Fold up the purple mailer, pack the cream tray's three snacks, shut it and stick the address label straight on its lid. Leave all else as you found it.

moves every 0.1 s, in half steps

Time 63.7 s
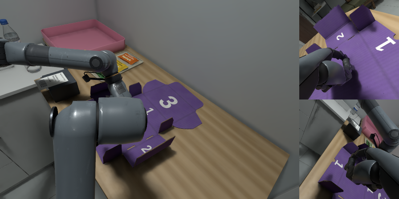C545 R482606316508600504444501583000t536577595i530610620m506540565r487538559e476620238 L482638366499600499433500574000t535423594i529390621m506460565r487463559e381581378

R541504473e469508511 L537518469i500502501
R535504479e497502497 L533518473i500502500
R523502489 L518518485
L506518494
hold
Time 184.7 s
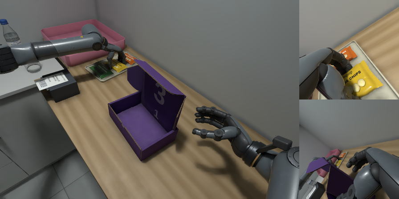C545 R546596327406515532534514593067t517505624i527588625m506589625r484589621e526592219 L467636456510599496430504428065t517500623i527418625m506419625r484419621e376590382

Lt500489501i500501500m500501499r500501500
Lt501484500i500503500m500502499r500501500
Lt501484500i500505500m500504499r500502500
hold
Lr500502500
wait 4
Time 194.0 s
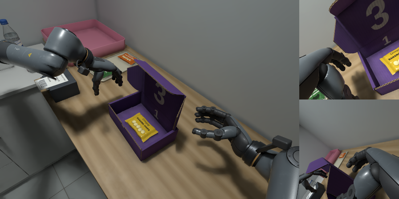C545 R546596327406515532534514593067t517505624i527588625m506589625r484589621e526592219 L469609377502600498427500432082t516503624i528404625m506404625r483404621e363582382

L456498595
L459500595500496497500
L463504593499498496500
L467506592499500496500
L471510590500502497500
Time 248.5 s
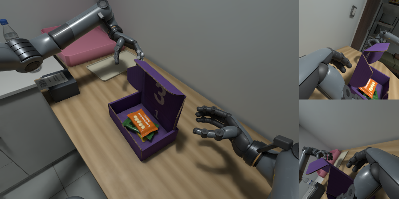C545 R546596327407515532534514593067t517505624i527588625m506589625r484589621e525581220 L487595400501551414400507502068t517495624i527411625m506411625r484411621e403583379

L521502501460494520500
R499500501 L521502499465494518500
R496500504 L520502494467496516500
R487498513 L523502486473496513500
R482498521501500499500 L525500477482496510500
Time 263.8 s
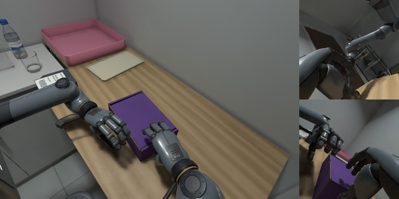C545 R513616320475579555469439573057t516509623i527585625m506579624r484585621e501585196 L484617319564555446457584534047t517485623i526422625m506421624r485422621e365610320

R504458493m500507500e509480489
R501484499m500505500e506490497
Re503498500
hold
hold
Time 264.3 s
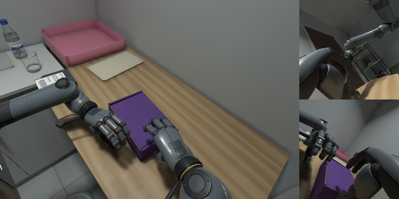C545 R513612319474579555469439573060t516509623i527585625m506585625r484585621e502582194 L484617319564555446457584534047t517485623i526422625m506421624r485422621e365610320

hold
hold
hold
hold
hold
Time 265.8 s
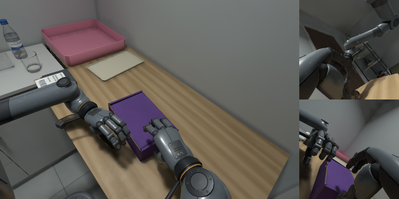C545 R513612319474579555469439573060t516509623i527585625m506585625r484585621e501580195 L484617319564555446457584534047t517485623i526422625m506421624r485422621e365605320

Re494480506 Le504470499
Re496484504 L500500500e503476500
R500498500 L500498500e500486500
R500498500 Le500494500
hold
hold
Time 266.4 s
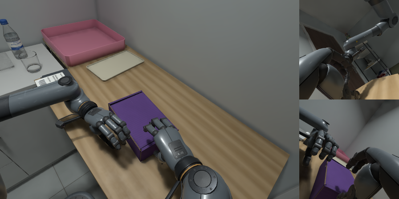C545 R513612319474579555469439573060t516509623i527585625m506585625r484585621e500576196 L485617319564555446457584534047t517485623i526422625m506421624r485422621e366600319

hold
R501500501 L501500501 B499500500
R504500504 L503500506 B497500500
R507500507 L506500508 B495500500
R510498510 L510500510 B493500500
R514498514 L513498513 B490500500
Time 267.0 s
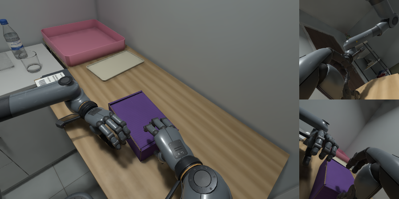C545 R513612319474579555469439573060t516509623i527585625m506585625r484585621e500577196 L485617319564555446457584534047t517485623i526422625m506421624r485422621e366601319

R516500516 L516498516 B488500500
R517500517 L517500517 B487500500
R518498518 L520500520 B486500500
R521498521 L521500521 B485500500
R521500521 L521500521 B485500500
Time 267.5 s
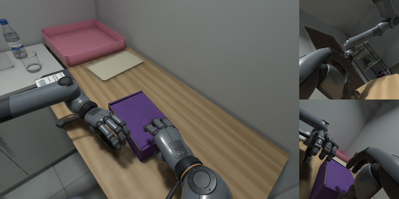C545 R513612319474579555469439573060t516509623i527585625m506585625r484585621e498579197 L484617319564555446457584534047t517485623i526422625m506421624r485422621e367602319

R521500521 L521500521 B485500500
R520500520 L521498521 B485500500
R518500518 L518500518 B486500500
R517500517 L516500516 B488500500
R514498514 L514500514 B490500500
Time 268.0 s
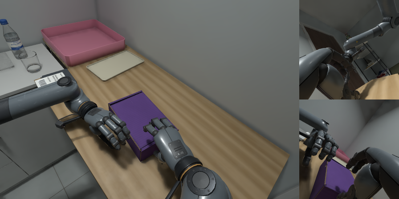C545 R513612319474579555469439573060t516509623i527585625m506585625r484585621e497580198 L484617319564555446457584534047t517485623i526422625m506421624r485422621e367602317

R513500513 L513500513 B492500500
R510500510 L510500510 B494500500
R506500506 B496500500
L503500503
hold
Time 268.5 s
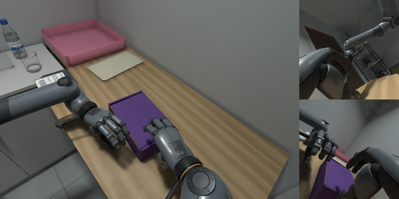C545 R513612319474579555469439573060t516509623i527585625m506585625r484585621e496581198 L484617319564555446457584534047t517485623i526422625m506421624r485422621e367603317

hold
L500500500
hold
hold
R516488501483494491500t500507500i499494500m500494500r500495500 L476488535503498503500t500494500i500505500m500505500r500505500
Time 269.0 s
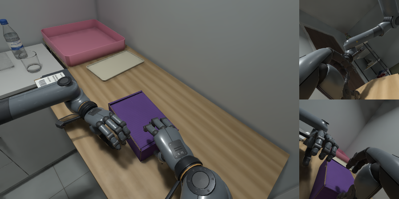C545 R513612319474579555469439573060t516509623i527585625m506585625r484585621e496581198 L484617319564555446457584534047t517485623i526422625m506421624r485422621e367603317

R534478503466490480500t500512500i499489500m500489500r501489500 L453476572504496507500t500490500m500510500
R542474506460488477500t501505500i500498500m500499500r501494499 L442472583506494508500t500495500i500505500m500504500r500505500
R540476506460488477500t501514498i500494499m500497499r501494499 L439476578506492506500t500497500i500505500m500504500r500505500
R540474503460488477500t500502500i500496500m500495500r500496500 L432478568504488504500t500501500i500502500m500500501r500505500
R540474500460488477500t500502500m500495500 L426480559503484506500t500497500i500501500m500502500
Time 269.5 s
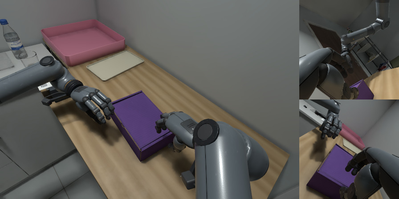C545 R524606319488597522451475584036t517523623i526575624m506576624r485575621e513566207 L469610339565561454450579534032t517478623i526429625m506429625r485430621e356600322

R540476500460490477500i500500501m500501500 L421482548503478503500t500499500i500502500m500502500
R537478503463490477500t501512498i500494499m500498499 L414484541501472501500m500501500
R523486503477494486500t500500501i500499500m500498500 L407490531500468500500t500495499i500504499m500502499
Rt500504500i500496499m500497500 L401492525500462497500t500499500i500501500m500501500
Rt499494501i500502500 L401494520500460497500t500496500i500502500m500502500
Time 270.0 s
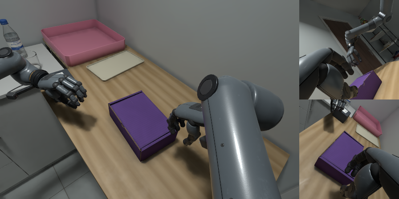C545 R532602319501600496444504583031t517525623i526571624m506573624r485573621e520558218 L445607351574562475441578520026t517474623i525433624m506431624r485431621e337594306

L404498520500460497500t500500501i500499500m500499500
L404504525500458497500t500501500i500499500m500500501
Rt500498500 L405508530500458497500m500499500e478460412
L411512532501458496500t500501500m500501500e476456434
L411514535501458496500e476454448
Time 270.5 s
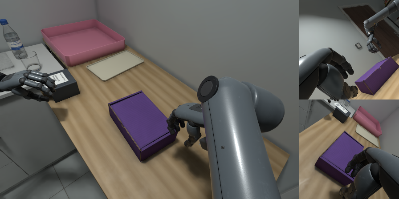C545 R532602318501600496444504583035t516521623i526572624m506572624r485573621e520559218 L419607359579560506440580496027t517475623i525432624m506431625r485431621e328583281

L412518539499458496500e480458455
L416520541499458496500e482464467
L419524544500456497500e494474469
L421528545500456497500e517492466
L421528548500456497500e535508465
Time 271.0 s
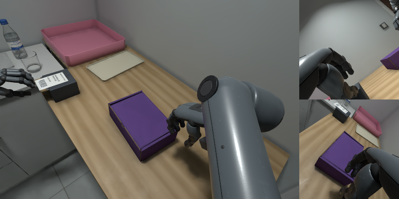C545 R532602318501600496444504583035t516521623i526572624m506572624r485573621e520558218 L395613372572558537449582472027t517475624i525432624m506432625r485431621e327575271

L428526544501460499500e538516473
L456516527501474499500e525510483
L486506508
hold
hold
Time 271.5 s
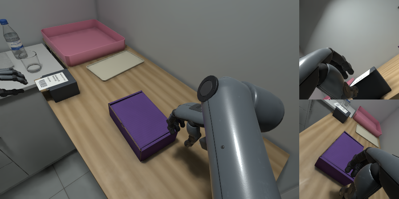C545 R532602318501600496444504583035t516521623i526572624m506572624r485573621e520558218 L384617379564557551456582463027t517475624i525432624m506432625r485431621e332577267

hold
hold
L520508514
L538516527499500501500
L542516531
L537512528
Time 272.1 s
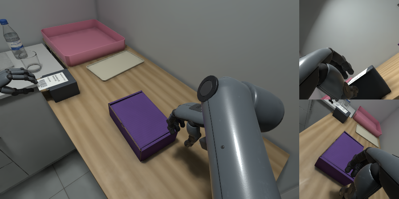C545 R532602318501600496444504583035t516521623i526572624m506572624r485573621e520558218 L392620384564558551456582463027t517475624i525432624m506432625r485431621e332581272

L530508524
L524506518t500497500i500502500m500503500r500502500e497512523
L513502510t500495500i500504500m500505500r500505500
L504500504t500495500i500504500m500505500
L501500501t500496500i500504500m500505500r500505500
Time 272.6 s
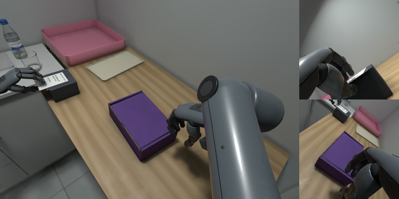C545 R532602318501600496444504583035t516521623i526572624m506572624r485573621e520559218 L396621388564558551456582463018t517470624i525435624m506437625r486436621e332583276

Lt500496500i500504500m500505500r500505500
Lt500496500i500504500m500505500r500505500
L500502500t500496500i500505500m500505500r500505500
Lt500496500i500505500m500505500r500505500
Lt500496500i500505500m500501500r500505500
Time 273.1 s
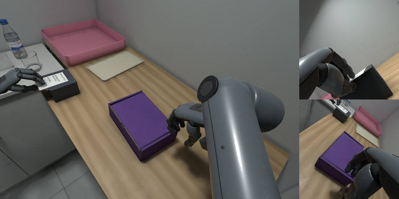C545 R532602318501600496444504583035t516521623i526572624m506572624r485573621e520559218 L396621388564558551456582463007t517465624i524442625m506442626r487444621e333584277

Lt500495500i500505500r500505500
Lt500494500i500502500r500504500
Lt500496499i500502499m500504499r500501500
Lt501492497i500504498m500504498r500502499
L501500501i500505498r500503499
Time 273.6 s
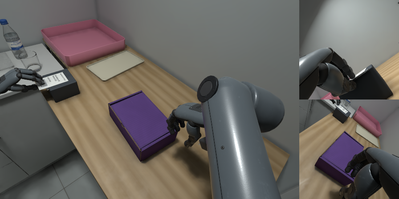C545 R532602318501600496444504583035t516521623i526572624m506572624r485573621e520559218 L396621387564557551456582463003t517462624i524444625m506443625r487446621e333584276

L499494499
L496484496r500503499
L493474493t501495498i500505498m500503499
L487468490t501494498i500505498
L486464489t501494498i500505498
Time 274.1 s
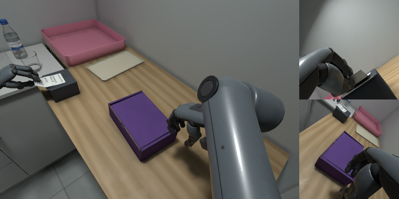C545 R532602318501600496444504583035t516521623i526572624m506572624r485573621e520559218 L394615386564558551456582463000t517459622i524446624m506445624r487449621e331581274

L486460489t501493498m500503500e482476484
L482456487t501492497i500505498m500503499r500501500e479470482
L479452484i500506498e483468477
L476448482t501492497m500503498e487468473
L483448480r500501500e490468473
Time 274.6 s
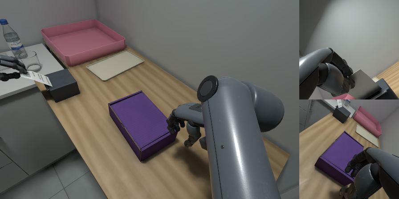C545 R532602318501600496444504583035t516521623i526572624m506572624r485573621e520559218 L389602382564558551456581463000t517459622i524447624m506446624r487450621e326573269

L520464480m500503499e494480483
L561482482500500497500e493490499
L582490483r500501500e486496514
L588492483e480498525
L588492483501502499500e465494549
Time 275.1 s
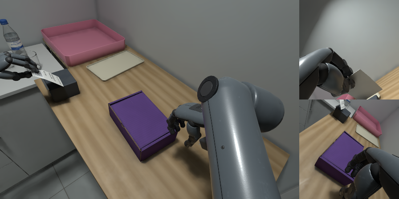C545 R532602318501600496444504583035t516521623i526572624m506572624r485573621e520559218 L407597377565557551457582463000t517459622i524447624m506446624r487451621e322569270

L589492482e453492575
L586496482e462502581
L586496482e484520572
L589494482e504534564
L589492482501502499500e518542558
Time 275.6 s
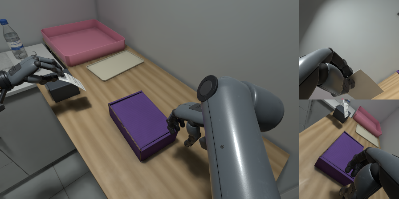C545 R532602318501600496444504583035t516521623i526572624m506572624r485573621e520559218 L432596372565557551457582463000t517459622i524447624m506446624r487451621e316573289

L588492480e528548554
L586492482
L586494482500502497500
L588494480
L589496479
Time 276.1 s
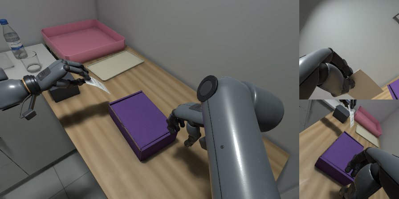C545 R532602318501600496444504583035t516521623i526572624m506572624r485573621e520559218 L456594366567555550458583464000t517459622i524447624m506446624r487451621e327587302

L588498478500502500500e566548527
L586502473e572544513
L585504472501502499500e575540504
L582506472e576534494
R497500503 L582508469e576528492
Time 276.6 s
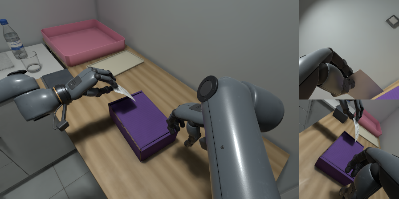C545 R532602318501600496444504583035t516521623i526572624m506572624r485573621e520559218 L480595359567555550458584465000t517459622i524447624m506446624r487451621e348599305

R486504523 L583510468499502499500e574522503
R476510544 L582514466e568516520
R470512555 L581516468e564512533
R470510552 L574516469501500499500e559508537
R483506531 L544510479e537504526
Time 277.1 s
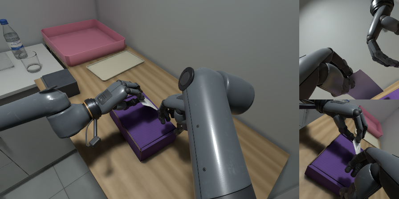C545 R526605330501600496444504583035t516521623i526572624m506572624r485573621e520561227 L501599350568554549459584466000t517459622i524447624m506446624r487451621e367603310

R494500508 L514502492
L499498496500502500500
hold
L499502501500500500500
L499512499501496501500
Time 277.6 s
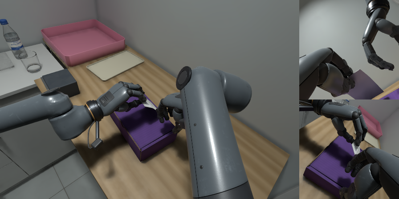C545 R525604330501600496444504583035t516521623i526572624m506572624r485573621e520562228 L501600350568554550459584466000t517459622i524447624m506446624r487451621e368603311

R500502500 L496520493504494504500e499500490
R496502504 L490524490e492498508
R487502516 L487526493501498501500e487498521
R472508540 L487528496500498500500e487498524
R456516564 L489530494e489498514
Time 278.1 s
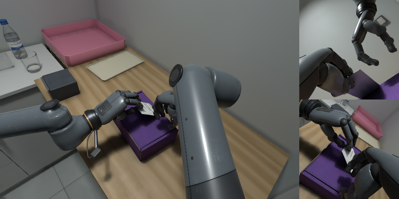C545 R521606336501600496444504583035t516521623i526572624m506572624r485573621e520563231 L499607348566554553458584466000t517459622i524447624m506446624r487451621e366603313

R449520573500502500500 L490530493
R449520573 L490530493
R453522566 L490526493
R460528557 L492524494
R473538535 L496516496
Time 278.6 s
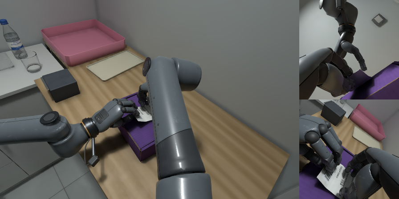C545 R509613354501600496445504583035t516521623i526573624m506572624r485573621e515566248 L496614346566554553458584466000t517459622i524447624m506446624r487451621e363603313

R489542514 L500506500
R499540501
R500530500
R500520497 Lr500501500
hold
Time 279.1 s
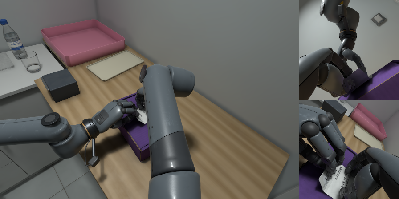C545 R508619355501600497445503583034t516521623i526570623m506572624r485573621e513569250 L496615347565554553458584466000t516460623i524447624m506447624r487451621e364603313

Ri500504502
Ri500505502
R503518494i500506502
Ri501507502
Lt501494499i500503499m500501500
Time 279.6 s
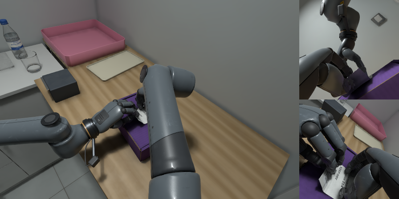C545 R508619355501600498445502583034t517520623i526569624m506572624r485573621e513569250 L496615347565554553458584466000t516461623i524447624m506447624r487451621e364603313

Ri501508502 Lt500499500i500501500m500501500
Ri501509502 Lt500501500i500499500m500499500r500499500
Lt500500499i500498500m500498500r500498500
Ri501509502 Lt500500499i500497500m500497500r500497500
Ri501509502 Lt500501499i500496500m500497500r500497500
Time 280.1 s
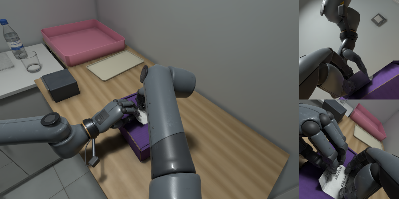C545 R508619355501600498445502583035t517520623i526570625m506572624r485573621e513569250 L497614346566554553458584466004t516464623i524445624m506444624r487449621e364603313

Ri501510501 Lt501507500i501492501m500491500r499490500
Ri501510501 Lt501509500i501491501m500491500r499485501
Lt502510500r499489500
Ri501510501 L500502500t501503500
Rm500501501 Lt500499500
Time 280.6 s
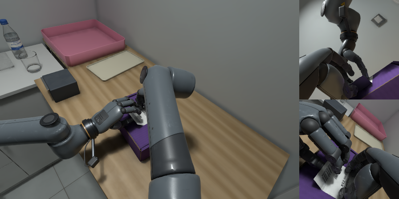C545 R508619355501600498445503583035t517520623i526572625m506572624r485573621e513569250 L496614346566554553458584466022t517474623i525435625m506435624r486435621e364603312

Li500499500
Ri501510501
hold
hold
hold
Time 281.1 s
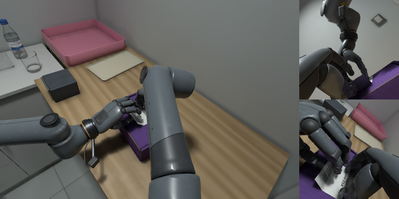C545 R508619355501600498445503583036t517521623i526573625m506572624r485573621e513569250 L496614346566554553458584466021t517472623i525435625m506435624r486435621e364603312

hold
Rm500501501 L501502507
Ri501509502m500502502
hold
Ri501508501
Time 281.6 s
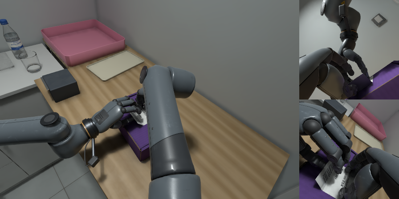C545 R508619355501600498445502583036t517521623i526574626m506572625r485573621e513569250 L496614346566554553458584466021t517472623i525435625m506435624r486435621e364603313

hold
hold
L492502497
Ri501506500 L483502489
Rm500503501 L479500487
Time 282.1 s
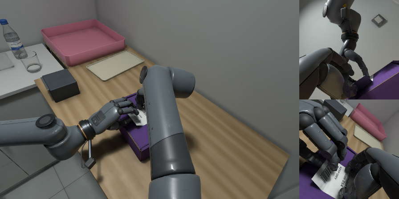C545 R508619355501600498445502583037t517521623i526576625m506572625r485573621e513569250 L494614345566554553458584466021t517472623i525435625m506435624r486435621e362602312

Ri500505500 L476500487
Ri500503500m500504501 L468496482
Ri500503501 L460490483499502501500t500503500i500497500m500496500r500496500
Ri500502501 L455484508497512508500t500509500i501491500m500491500r499491500
R500514497m500504502 L455480540496522513500t500514500i501486500m500486500r499489500
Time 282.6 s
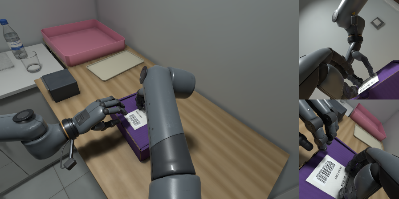C545 R508619355501600498445502583037t517521623i526576625m506572624r485573621e513569250 L483611343566557548453582468033t517478623i526429625m506428624r485428621e350600311

R494500494i500500501 L457478565493530516500t500517500i502484500m500484500r499488500
R487484490 L460474579491534517500t500518500i502483500m500483500r499486501
R472480480i500497499m500503501 L460472585493536518500m500488500r499486500
R456484467i500496499m500499499 L459470586491538520500
R453494465m500497499 L460470582491536520500t500502500e486314650
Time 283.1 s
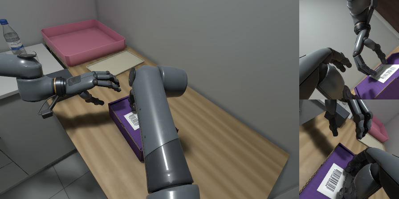C545 R501616350502600496445504583037t517521623i526574625m506575625r485573621e514570245 L472605363567571521431570482072t517498623i528409625m506409625r484410621e336573353

R459500470 L463470579491534520500e503310613
R472510480 L464476583491532520500e510334569
R486518489 L462474592491534520500
R493520496 L466480571494528517500
R496522499 L482490533496514510500
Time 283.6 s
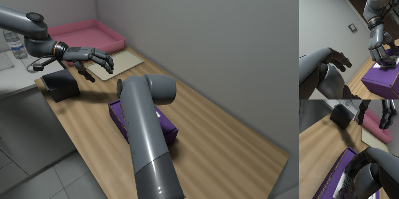C545 R495619346501600496445504583035t517521623i526573625m506572625r485573621e513572240 L463599381558582498418558499073t517498623i528409625m506409625r483409621e338534371

R497516497
hold
Rm500502500
R500512497 L501502501
hold
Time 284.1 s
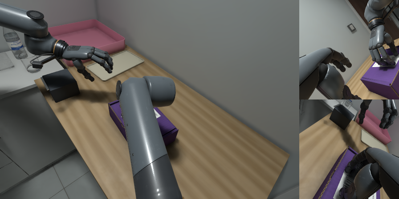C545 R495619346501600497445503583035t517521623i526572625m506572624r485573621e513573240 L462599381557582497418557499073t517498623i528409625m506409625r483409621e338532371

R504494493t500494500i501507500m500508501r500505500
R511460483501500501500t500489500i501515499m500515500r499511500
R527440468507504504500t500484500i502518499m500518500r499514500
R541452445510506507500t500487500i501512500r499513500
R551466429514508509500m500505500
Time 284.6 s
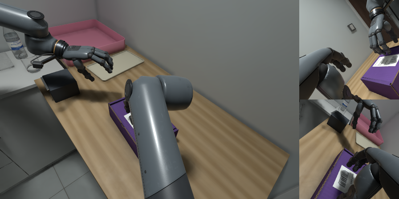C545 R502609337497600503448496585071t517504624i528591624m506592624r484589621e515570230 L462599382557582497418557499073t517498623i528409625m506409625r483409621e338532371

R555474425516508510500
R558476425516508510500
R557478427516508510500e492472407
R557478427516508510500e486472412
R558476425516508510500
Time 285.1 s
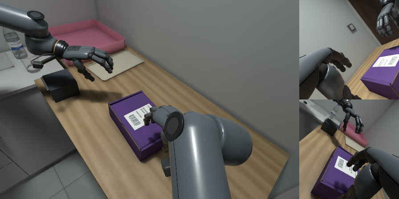C545 R517602317489597520456477587073t516502623i528592625m506592624r483591621e513564204 L463599382557582497418557499073t517498623i528409625m506409625r483409621e338532371

R557476424516508510500
R557478424516510510500
R544484442511508506500
R520492475506502503500
hold
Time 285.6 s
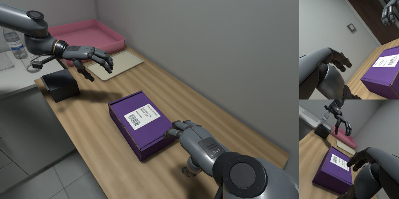C545 R527598303485594531463465586073t516502623i528592625m506592624r483591621e506561190 L463599381557582497418557499073t517498623i528409625m506409625r483409621e338532371

R500502503
hold
hold
hold
hold
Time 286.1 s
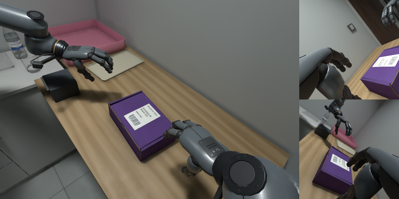C545 R527598304485594531462466586073t516502623i528592625m506592624r483591621e506561190 L462599381557582497418557499073t517498623i528409625m506409625r483409621e338532371

hold
hold
hold
hold
hold
hold
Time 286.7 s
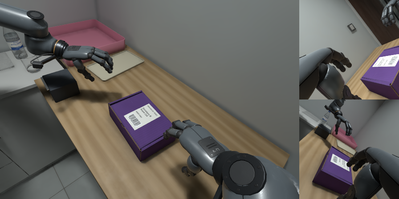C545 R527598304485594531462466586073t516502623i528592625m506592624r483591621e506561190 L462599382557582497418557499073t517498623i528409625m506409625r483409621e338532371

hold
hold
